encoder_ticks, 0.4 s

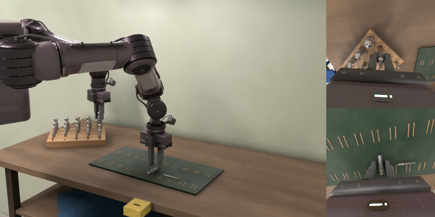R joints 94 11 -127 68 -57 16 -47, 565 -111 37, 0 0 -100, 29 -96 0, 27. L joints 98 39 -122 63 -68 18 -55, 587 344 104, 0 0 -100, 17 -99 0, 19. Torso joints 814. Base. Camera -215 -1150 586, 60 76 -25, 79 -61 2
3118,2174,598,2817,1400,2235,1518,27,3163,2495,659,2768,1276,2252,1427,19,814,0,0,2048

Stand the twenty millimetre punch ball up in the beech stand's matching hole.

3111,2171,596,2811,1404,2233,1516,27,3151,2499,661,2773,1291,2240,1433,0,814,0,0,2048
